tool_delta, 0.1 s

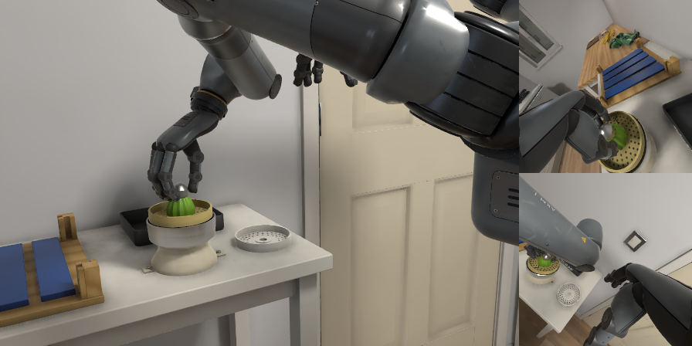R 110 31 832, 0 100 0, -57 0 82, 96, tips 17 -13 122, 29 106 123, 6 107 125, -18 107 121. L -146 207 813, 0 100 0, 74 0 67, 38, tips 17 -20 124, 26 -74 125, 6 -74 125, -15 -74 121. Base. Camera 344, -1 22 97, 100 4 0

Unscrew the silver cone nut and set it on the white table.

R501499500500500500500 L497499500499499558499t500500500i500500500m500500500r500499500 B500500500
